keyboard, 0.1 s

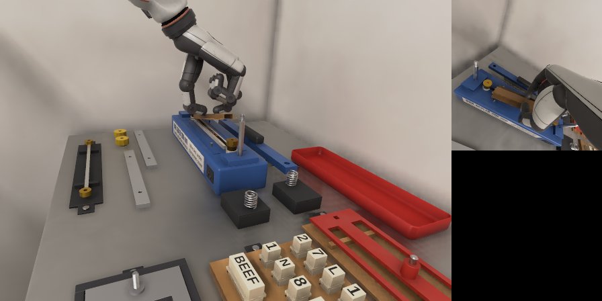R -24 171 623, -3 100 6, 92 0 38, 6, tips 24 46 155, 26 81 158, 9 64 90, -14 60 80, -31 59 72. Base. Camera 266, 2 38 93, 100 -5 0

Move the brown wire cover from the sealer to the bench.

> r2 w1 x6
